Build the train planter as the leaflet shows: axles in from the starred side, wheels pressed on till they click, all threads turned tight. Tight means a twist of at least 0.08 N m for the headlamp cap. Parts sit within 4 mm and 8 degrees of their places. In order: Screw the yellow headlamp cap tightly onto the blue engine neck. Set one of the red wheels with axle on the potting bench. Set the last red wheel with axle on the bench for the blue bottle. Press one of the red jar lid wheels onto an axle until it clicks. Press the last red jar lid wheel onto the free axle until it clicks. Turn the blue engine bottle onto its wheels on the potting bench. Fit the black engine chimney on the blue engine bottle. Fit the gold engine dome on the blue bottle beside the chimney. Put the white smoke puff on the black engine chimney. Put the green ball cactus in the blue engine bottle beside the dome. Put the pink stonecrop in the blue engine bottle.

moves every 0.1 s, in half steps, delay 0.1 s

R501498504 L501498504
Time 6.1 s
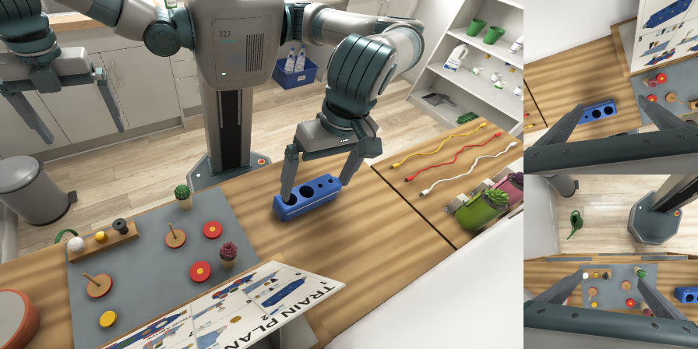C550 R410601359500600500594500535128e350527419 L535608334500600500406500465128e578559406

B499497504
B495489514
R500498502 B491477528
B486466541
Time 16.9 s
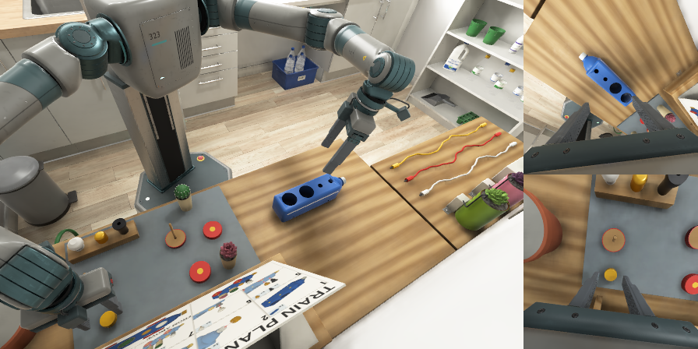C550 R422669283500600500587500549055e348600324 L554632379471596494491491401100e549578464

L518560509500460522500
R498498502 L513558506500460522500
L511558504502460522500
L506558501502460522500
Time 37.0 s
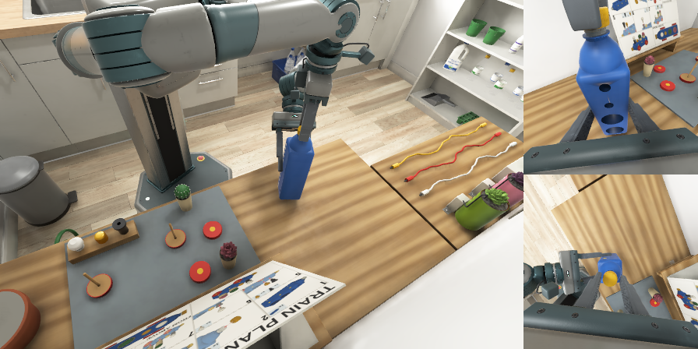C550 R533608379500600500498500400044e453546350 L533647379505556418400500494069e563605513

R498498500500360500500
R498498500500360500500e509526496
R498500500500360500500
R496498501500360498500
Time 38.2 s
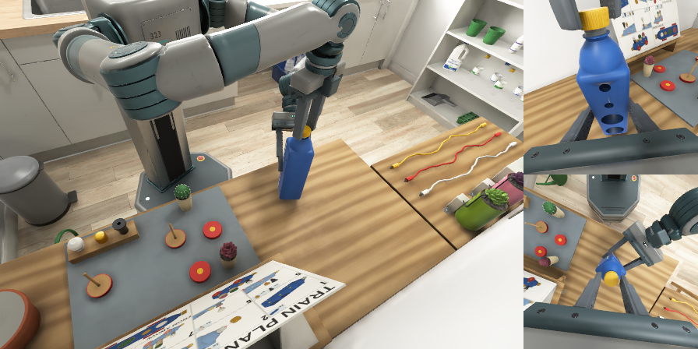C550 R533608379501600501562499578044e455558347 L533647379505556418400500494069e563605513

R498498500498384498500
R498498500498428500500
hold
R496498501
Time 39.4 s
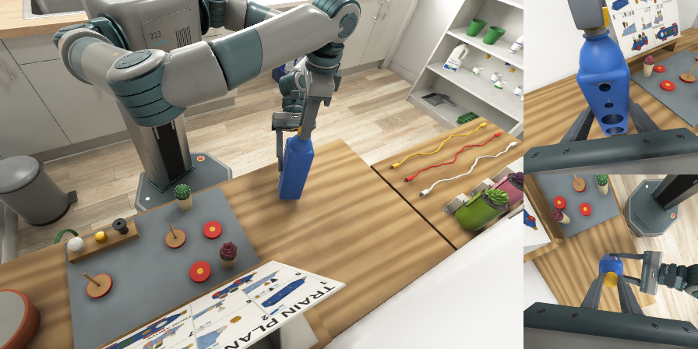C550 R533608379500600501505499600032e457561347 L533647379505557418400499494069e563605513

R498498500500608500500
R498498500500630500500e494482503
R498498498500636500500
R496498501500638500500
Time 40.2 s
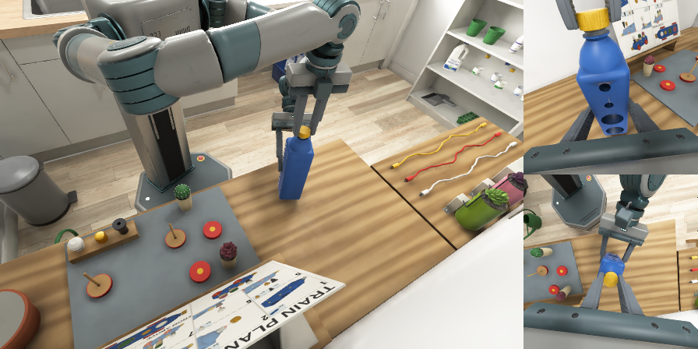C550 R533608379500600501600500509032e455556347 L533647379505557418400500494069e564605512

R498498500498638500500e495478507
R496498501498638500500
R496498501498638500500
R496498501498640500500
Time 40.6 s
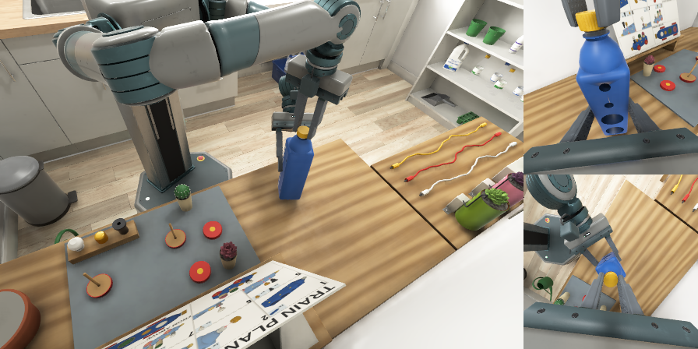C550 R533608379500600501574501433032e454552348 L533647379505557418400500494069e564605512

R496498499498640500500
R496498499498640500500e498474513
R496498501498638500500
R496498501498638500500
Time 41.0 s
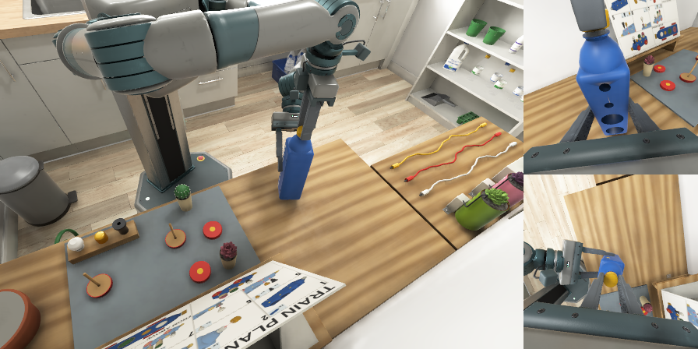C550 R533609379500600501501501400032e453548349 L533647379505556418400500494069e563605513

R496498501498638502500
R498500500500638502500e501470518
R498498500500628502500
R496498501498610502500
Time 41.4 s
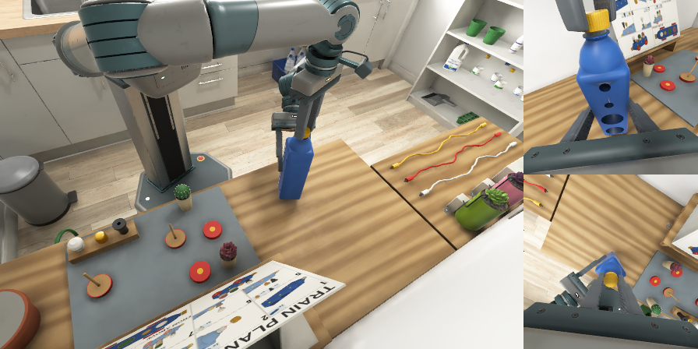C550 R533609379500600501428501430032e452543351 L533647379505556418400500494069e563605513

R496498501498586500500
R496498501498566500500
R496498501500544500500
hold
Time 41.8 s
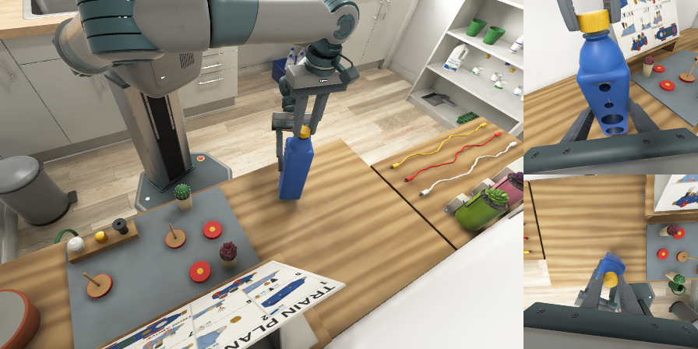C550 R533609379500600501404501474032e451539353 L533647379505556417400500494069e563605513

hold
hold
hold
R496498501500502500513
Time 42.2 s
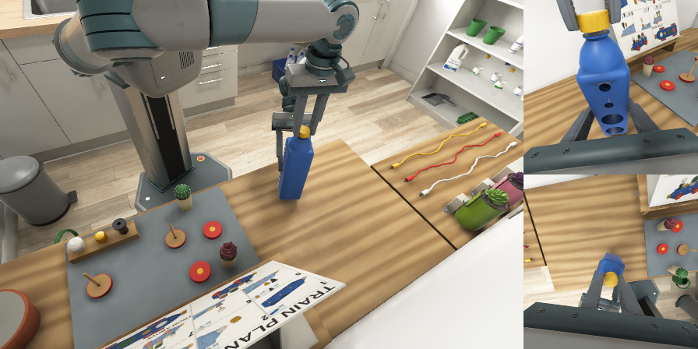C550 R533609379501600501402501480032e451538353 L533647379505556417400500494069e563605513

hold
hold
hold
R498488500500498500500
R498470500
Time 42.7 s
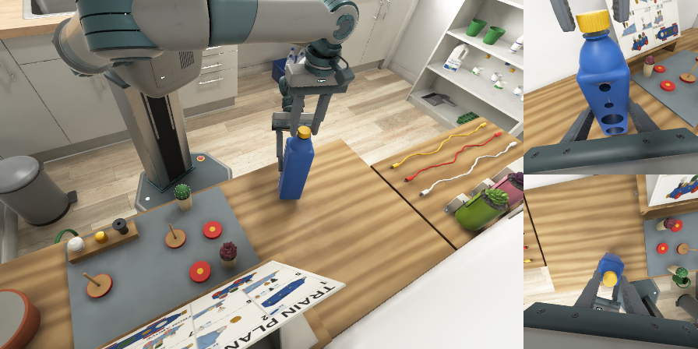C550 R533609379500600501402501480045e451538353 L533647379505556418400499494069e563605513

R491454497500488500500
R480448491500476500500
R467456484500462500500 L501496506498500502500
R453472476500456500500 L506496513497498509500
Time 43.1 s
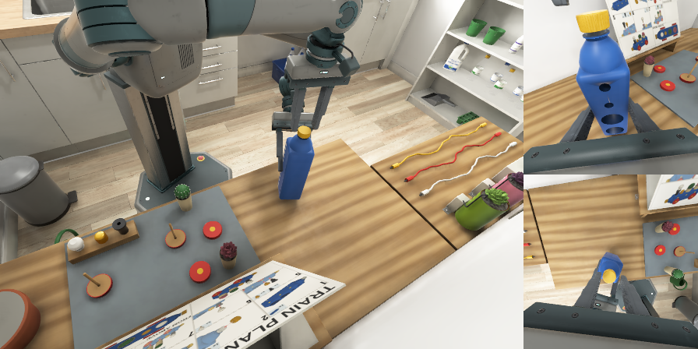C550 R532603379500600501403500474045e450536354 L533647379505556418400499494069e563605513

R440492470500454500500 L515496528495496519500
R431506465500452500500 L526496542491494530500
R424518463498452500500 L534496555489492539500
R420528459498452500500 L537496562487490543500
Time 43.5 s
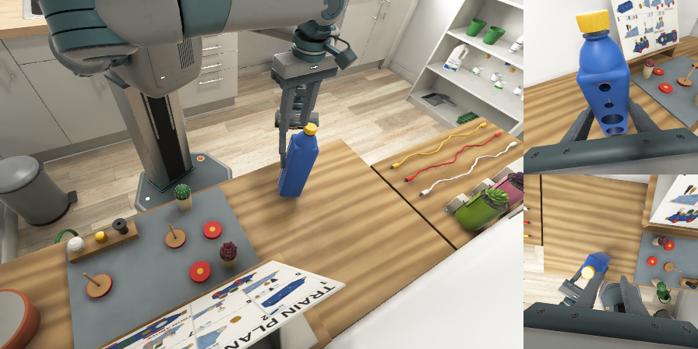C550 R523600374501600501414501450045e442536347 L536647383501555416401490492069e564606519

R417534458500452500500 L540494564487490543500
R415540454500452502500 L540494564485490543500
R412544453500452502500 L542494564485490543500
R408546453500454502500 L542494564486490545500
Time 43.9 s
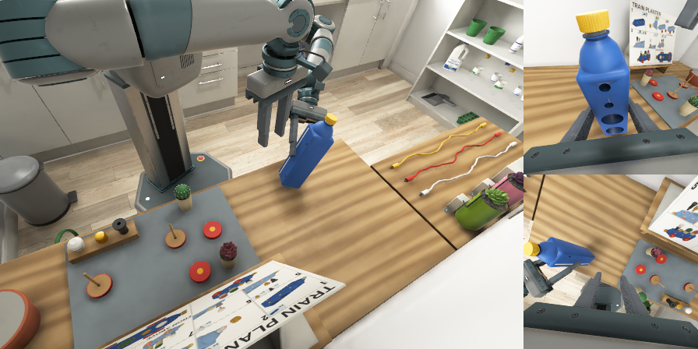C550 R510606367501600500432501427045e429541337 L543646394493548412407465488069e562607536

R408548453500454500500 L542492564488490545500
R408548453500454500500 L548492563486492535500
R408548453500452500500 L548492563489488539500
R408550453500452502500 L545480559487488543500
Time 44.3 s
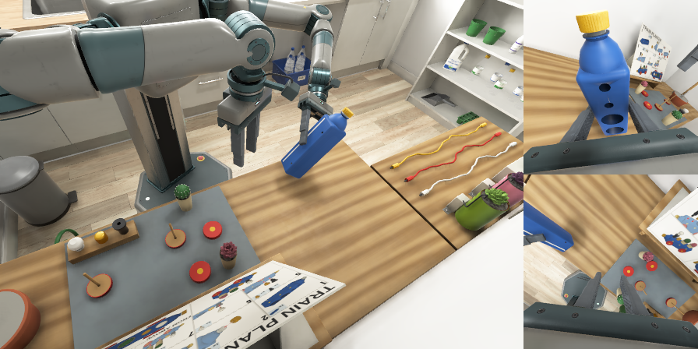C550 R495614359501600500454500411045e415548328 L550645405487538408420441487069e560601550

R408548453500452502500 L540468554488492545500
R409548455500452502500 L539456550483494544500
R409550455500452500500 L553452558479490544500
R410552453500454500500 L552496578481486552500
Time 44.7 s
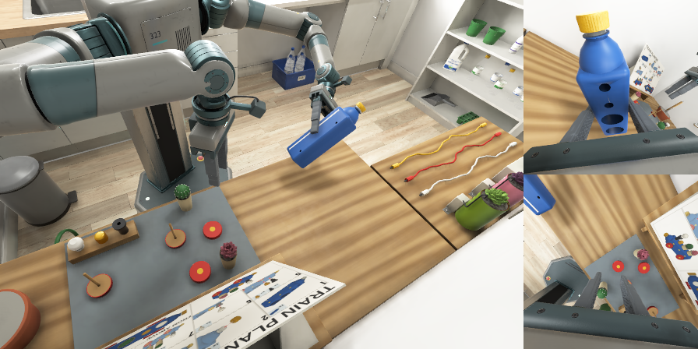C550 R480623350500600500482500402045e399557321 L557642413484529406437424487069e553616560

R413552454498454500500 L551522591486484557500
R417552458498452500500 L546532589486486557500
R420556461498452500500 L547516583485486553500
R424560463500452502500 L547500569486488547500
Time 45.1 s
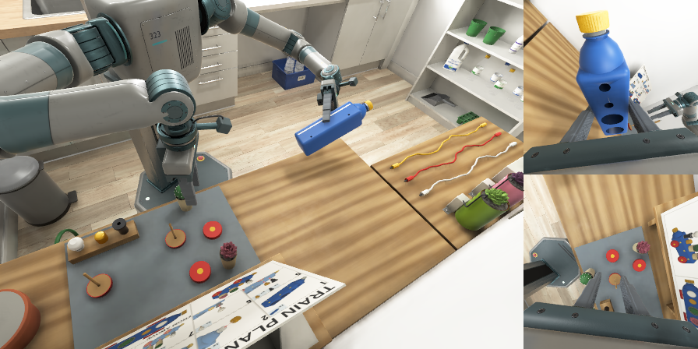C550 R465632342501600500510500400045e383566318 L566642426485516402463407491069e539637569

R433562465500454502500 L543494559487490543500
R444560469500458500500 L538494552489492539500
R460552481500466500500 L532494543489494530500
R476540488498476500500 L522496533494494521500
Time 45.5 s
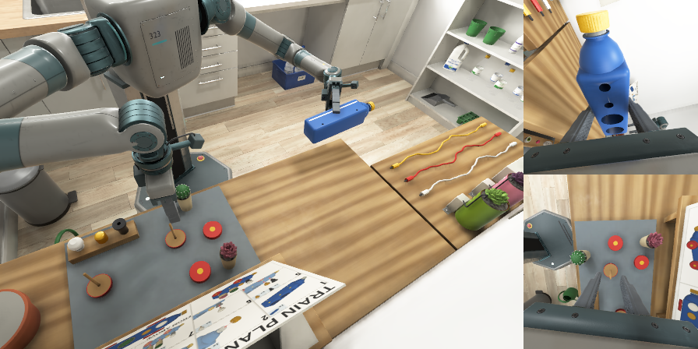C550 R453642336500600500537500407045e370574318 L573642438489505401489401497069e532644574

R487528494498484500500 L514496520496496513500
R494518499500490500500 L506498511497498509500
R496512501500494500500 L503498506
hold
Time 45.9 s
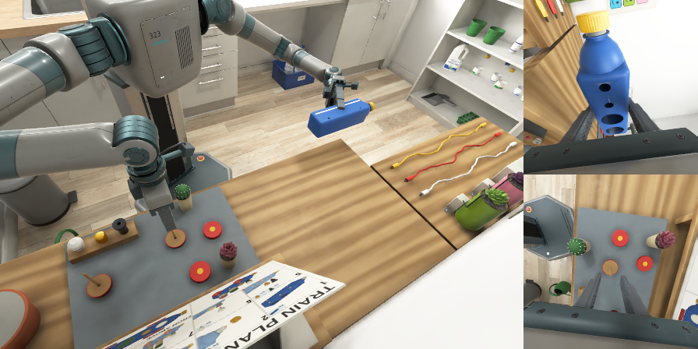C550 R450648335500600500548500412045e366577318 L577642442491500400500400500069e529645575

hold
hold
R498500502
R498512500
R498528500
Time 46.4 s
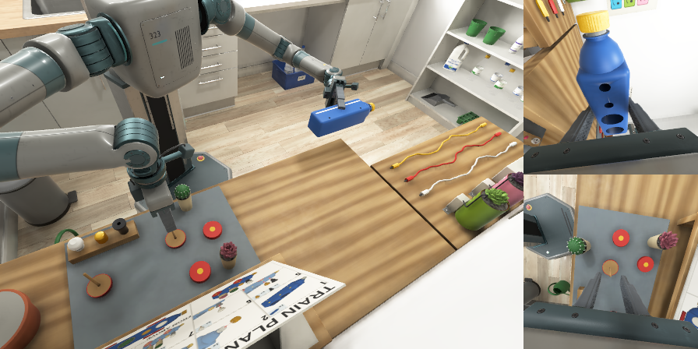C550 R450649335500600500549500413045e366578318 L577642442491500400501400500069e529645575

R498542500
R496548501
R498542500
R498532500
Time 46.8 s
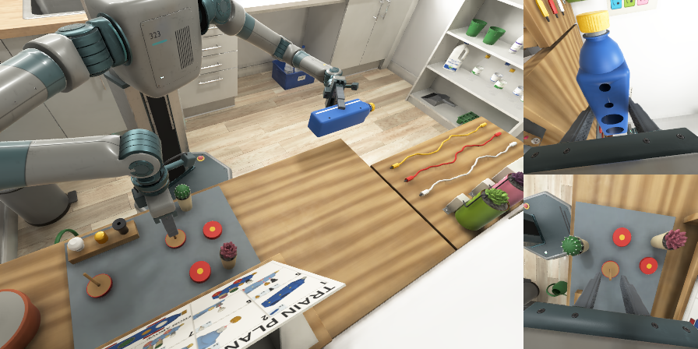C550 R450657335500600500549500413045e367580318 L577642442491500400501400500069e529645575

R498520500
R498512502
hold
hold
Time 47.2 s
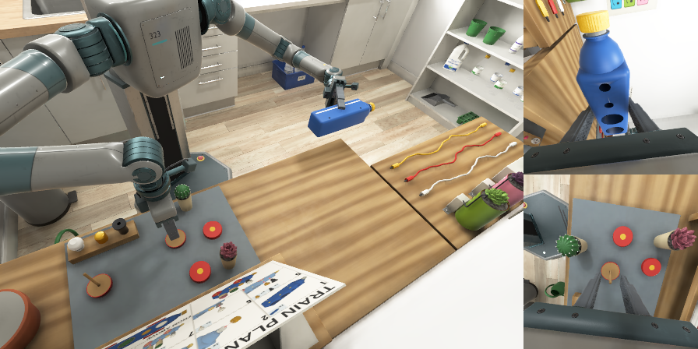C550 R450660335500600500549500413045e367582318 L577642442491500400501400500069e529645575

R498500500
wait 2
R498498500500500500460
R498498500500500500460
R498498500500500500461
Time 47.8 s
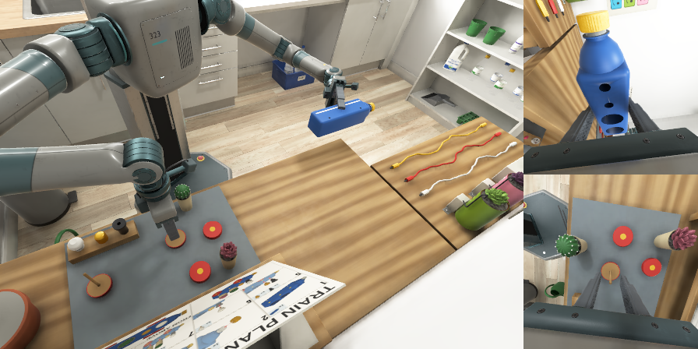C550 R450661335500600500549500413039e367582318 L577642442491500400501400500069e529645575

hold
hold
hold
R501488504
R505470507
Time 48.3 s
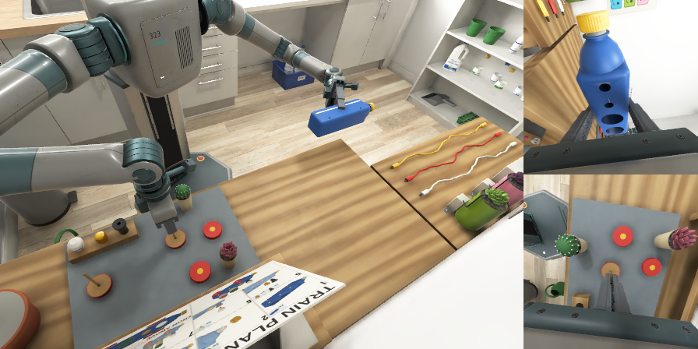C550 R450661334500600500549500413005e367582318 L577642442491500400501400500069e529645575

R523456524
R549450548
R575458570
R592470585
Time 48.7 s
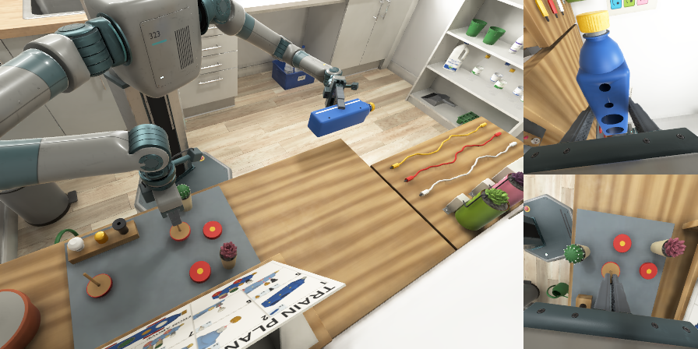C550 R455654339500600500549499413005e371580318 L577642442491500400501400500069e529645575

R600482592
R600492596
R600496596
R600498596
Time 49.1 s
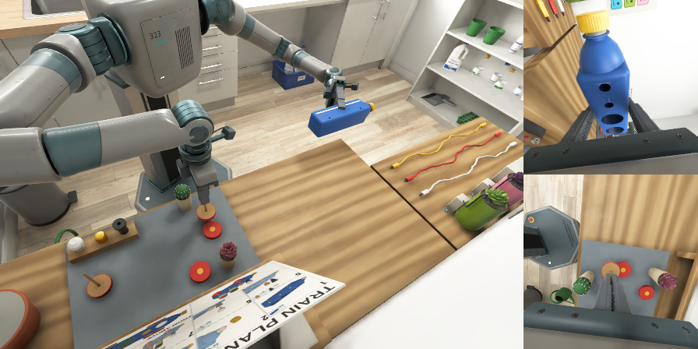C550 R472651354500600499549500413005e393577317 L577642442491500400501400500069e529645575

R600500596
R600502596
R600502596
R600502596
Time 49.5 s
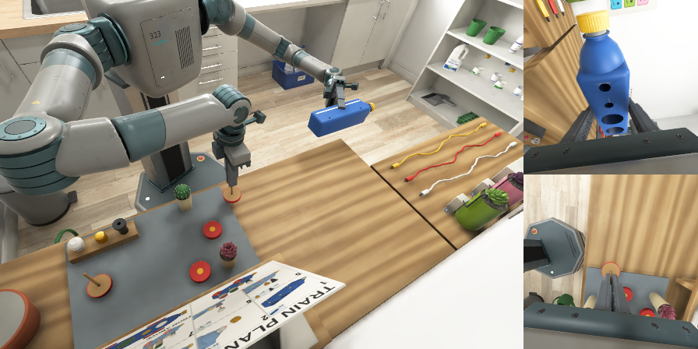C550 R490651371499600500549500413005e418577321 L577642442491500400501400500069e529645575

R600502596
R600500596
R600502594
R600504594
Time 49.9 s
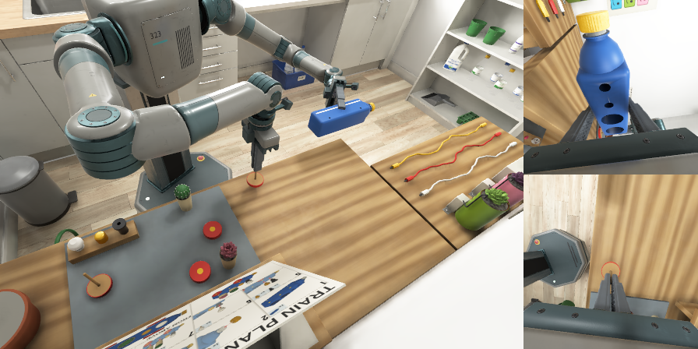C550 R507652387499600500549500413005e440577331 L577642442491500400501400500069e529645575

R600510592
R600516592
R592526585
R578538574
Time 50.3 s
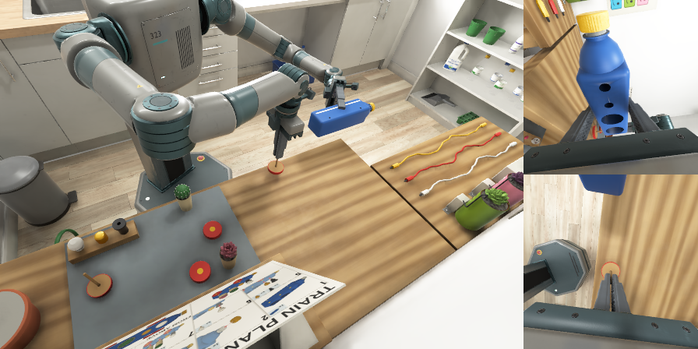C550 R525654403499600500549500413005e459579345 L577642442491500400501400500069e529645575

R556544553
R530544529502498498500
R512532510
hold
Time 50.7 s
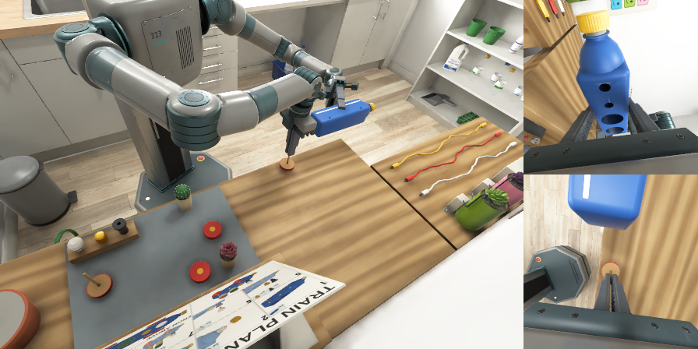C550 R534661412500600500549500413005e470584356 L577642442491500400501400500069e529645575

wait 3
R498498498500500500540
hold
hold
R496498501
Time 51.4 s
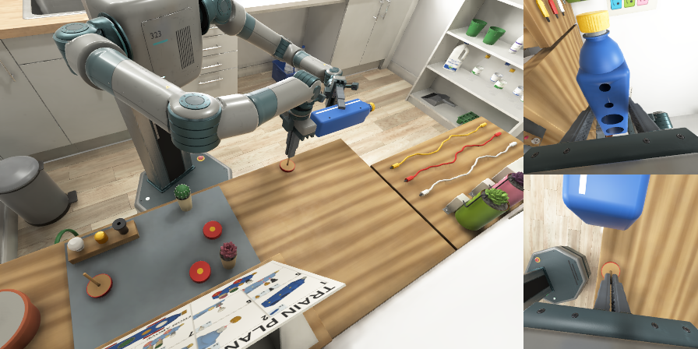C550 R534663412500600500549500413005e470586357 L577642442491500400501400500069e529645575

hold
hold
hold
hold
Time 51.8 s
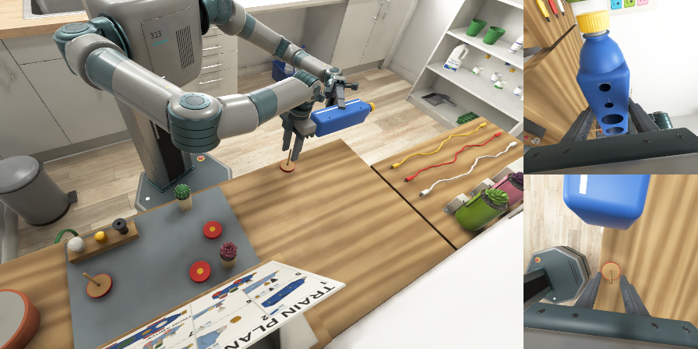C550 R534663412500600500549500413045e470586357 L577642442491500400501400500069e529645575

R498488500
R498470500
R493446495
R486428488
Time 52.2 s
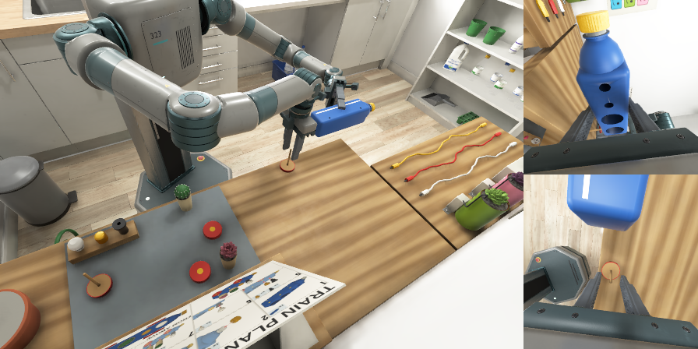C550 R534660412500600500549500413045e470585357 L577642442491500400501400500069e529645575

R464426470
R438438448
R414456426
R401472412
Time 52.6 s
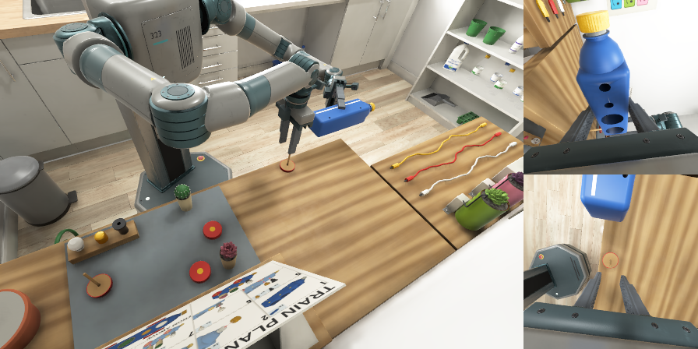C550 R528649407500600500549500413045e465578352 L577642442491500400501400500069e529645575

R397484409
R395490409
R395494409
R395496409
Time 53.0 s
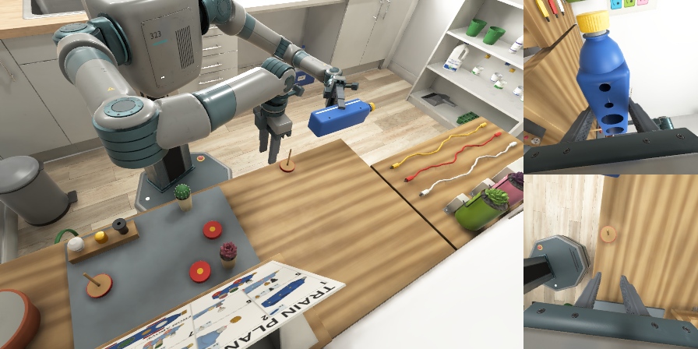C550 R511646391501600500549500413045e449576337 L577642442491500400501400500069e529645575

R395500409
R395500409498500502500
R395500409
R395498409
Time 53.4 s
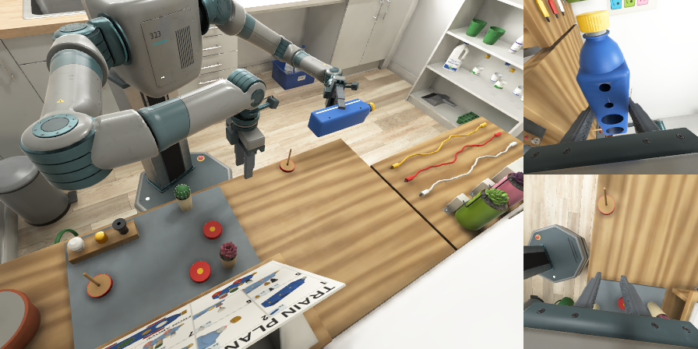C550 R494646375501600500549500413045e428577325 L577642442491500400501400500069e529645575

R395498409
R395500409
R395500409
R395500409
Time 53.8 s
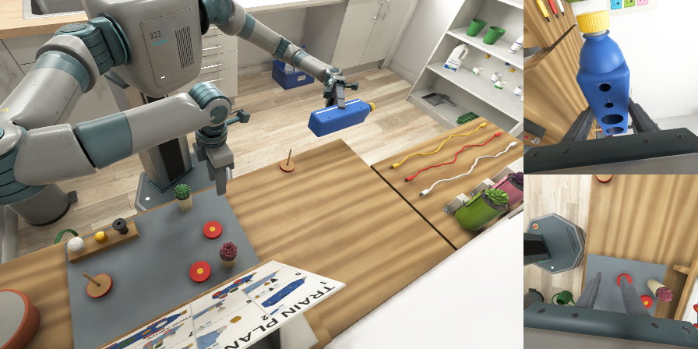C550 R476646360500600500549500413045e405579318 L577642442491500400501400500069e529645575

R395500409
R395500409
R397498409
R397498409
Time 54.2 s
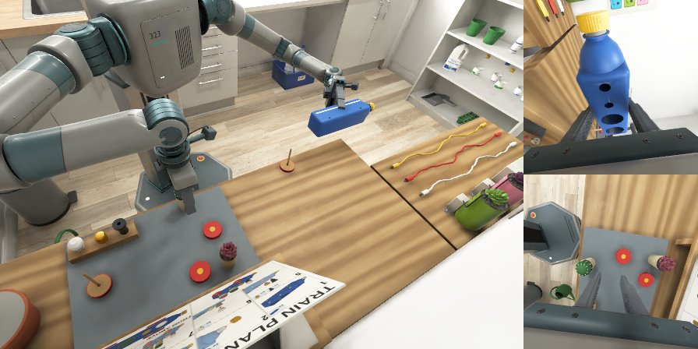C550 R458647344500600500549500413045e381582316 L577642442491500400501400500069e529645575

R397498411
R395500411
R395500411
R395500409
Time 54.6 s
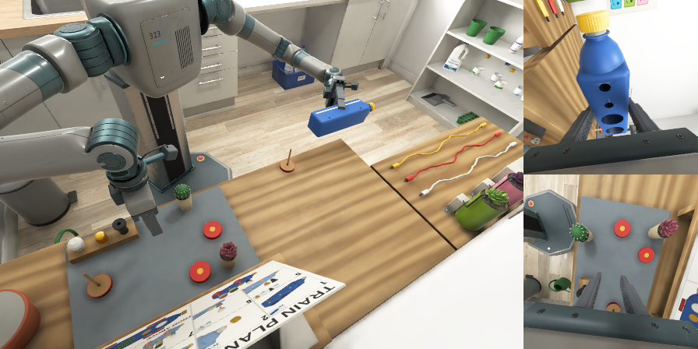C550 R441647328500600500549500413045e359584320 L577642442491500400501400500069e529645575

R397500409
R397502411
R402502416
R411504424
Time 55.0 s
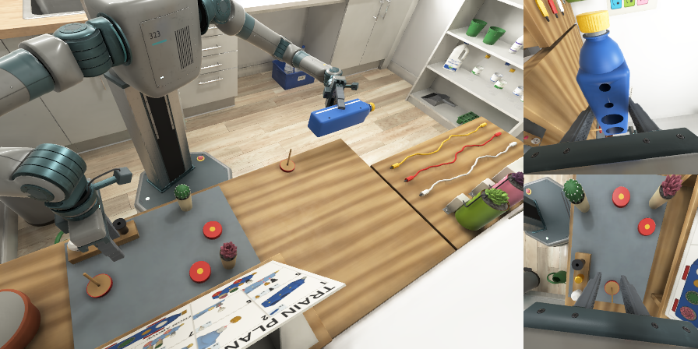C550 R423647313500600500549500413045e341586326 L577642442491500400501400500069e529645575

R431506441
R450508458
R469506475
R483504487
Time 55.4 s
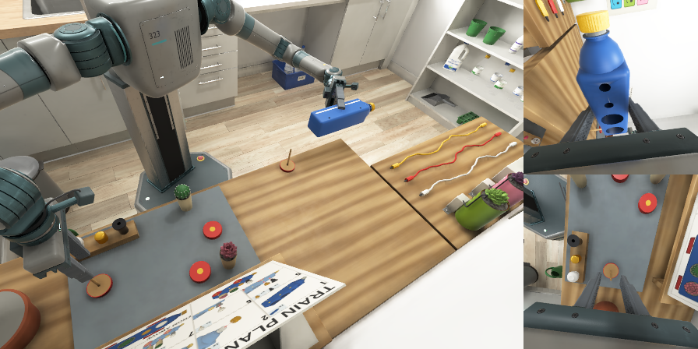C550 R412648303500600500549500413045e332587331 L577642442491500400501400500069e529645575

R493502495
hold
hold
R498500502
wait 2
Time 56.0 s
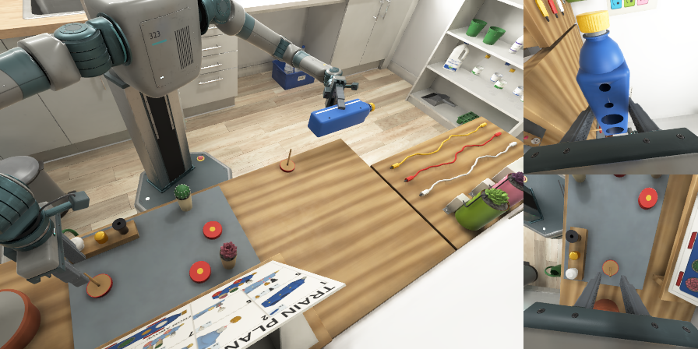C550 R411649301500600500549500413045e331587331 L577642442491500400501400500069e529645575

R498500502
R498512502
R498526500
R496542501
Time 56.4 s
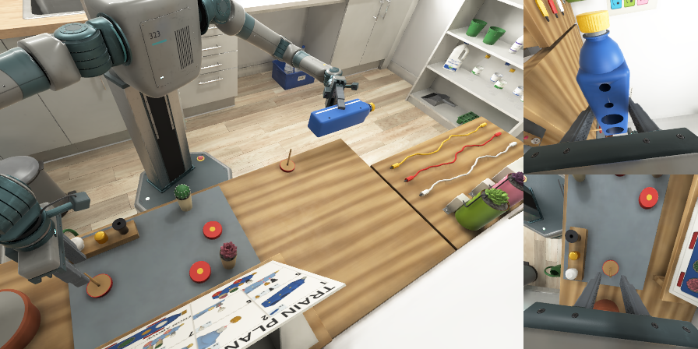C550 R411650301500600500549500413045e331587331 L577642442491500400501400500069e529645575

R496548501
R496544503
R498534502
R498520502
